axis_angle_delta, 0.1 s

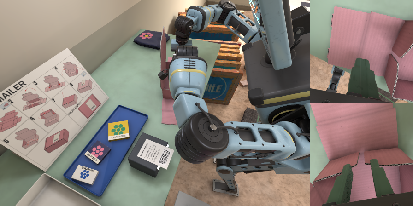R 514 -232 80, 1 1 -100, -98 -17 -1, 29. L 458 84 109, 1 0 -100, 16 -99 0, 0. Base. Camera 423 593 641, 19 -63 -75, -96 -27 -2

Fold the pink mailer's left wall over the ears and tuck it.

right position: 0.2 0.0 -1.2; rotation: -0.29 0.96 0.04 0.7; gripper: 3.1
left position: -0.7 5.8 -1.5; rotation: 0.78 0.62 0.07 0.5; gripper: 0.1
base: 0.0 0.0 0.0
